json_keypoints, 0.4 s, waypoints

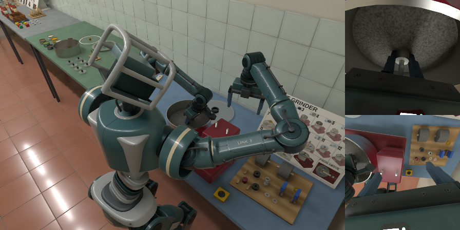R 400 -270 347, -1 0 -100, 18 -98 0, 110. L 376 -20 166, 7 39 -92, -99 16 0, 29. Base. Camera -360 -504 952, 59 48 -65, 60 -80 -4
{"right": {"points": [400.6, -269.4, 467.2, 388.4, -205.6, 347.2, 411.4, -333.5, 347.2]}, "left": {"points": [367.9, -66.6, 276.1, 351.5, -15.6, 165.9, 400.3, -23.5, 166.1]}, "base": [0.0, 0.0, 0.000]}

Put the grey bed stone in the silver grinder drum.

{"right": {"points": [399.7, -269.5, 467.5, 387.5, -205.6, 347.5, 410.5, -333.6, 347.5]}, "left": {"points": [366.8, -68.0, 246.3, 365.1, -18.7, 136.4, 384.9, -21.9, 136.5]}, "base": [0.0, -0.1, 0.000]}
